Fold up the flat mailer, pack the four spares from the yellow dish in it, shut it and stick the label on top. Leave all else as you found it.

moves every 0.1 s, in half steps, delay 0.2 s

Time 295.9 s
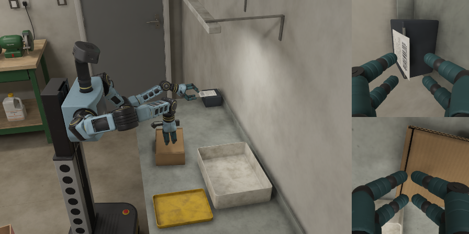C532 R483768616500600500476500597000t519493627i519504625m481505626r481494626e440694555 L524784773591537515463593494034t519525631i519475631m481475631r481526631e406780731

Rt500511494i500485490m500483489r500516489
Rt500505498i500493496m500492495r500508495
Rt500498501i500502501m500501501r500499501
Rt500493503i500510504m500509504r500491504
hold
Rt499500500i500500501m500499500r500501500
Rt500515493i500479489m500479488r500522488
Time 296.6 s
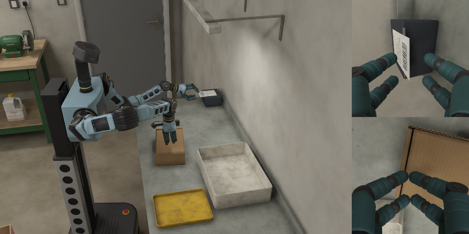C532 R483768616500600500476500597003t519488629i519508627m481509628r481490628e440694555 L524784773591537515463593494034t519525631i519475631m481475631r481526631e406780731

Rt500526484i500465474m500465473r500536474
Rt500523485i500469474m500469474r500531474
Rt500516490i500477482m500475482r500525482 L504500498
Rt500510494i500485489m500483489r500517489 L516502496
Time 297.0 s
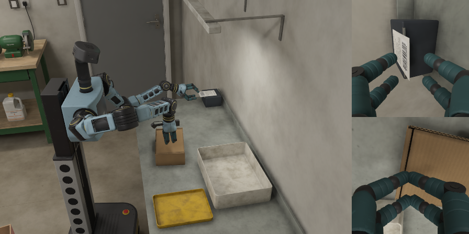C532 R483768616500600500476500597000t519493627i519503625m481505625r481495625e440694555 L524784773591537515463593494034t519525631i519475631m481475631r481526631e406780731

Rt500504498i500493495m500491495r500508495 L528504496
Rt500498501i500502500m500500501r500499500 L532504498
Rt500493503i500510504m500508504r500491504 L528504500
Rt500493503m500508503 L518502501
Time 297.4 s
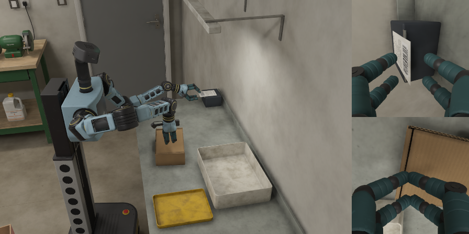C532 R483768616500600500476500597000t519492627i519504625m481505626r481494626e440694555 L527785772591537515463593494034t519525631i519475631m481475631r481526631e408779731

Rt500500501i500500501m500499500r500501500
Rt500515493i500479489m500479488r500522488
Rt500526484i500465474m500465473r500536473
Rt500523485i500469475m500469474r500532474
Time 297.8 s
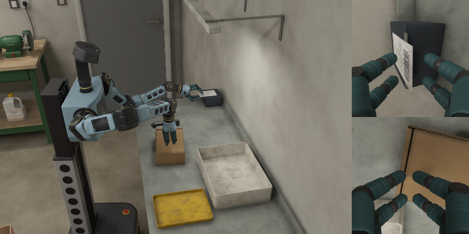C532 R483768616500600500476500597004t519488629i519509628m481509628r481490628e440694555 L530786773591537515463593494034t519525631i519475631m481475631r481526631e412777731

Rt500517489i500477482m500475481r500525481
Rt500510494i500485490m500483489r500517489
Rt500504498i500493496m500491495r500509495
Rt500498501i500502501m500501500r500500499
Rt500493503i500510504m500508503r500492503 L499496497
Ri500510504m500508503r500492503
Rt500501500i500501500m500499500r500501500
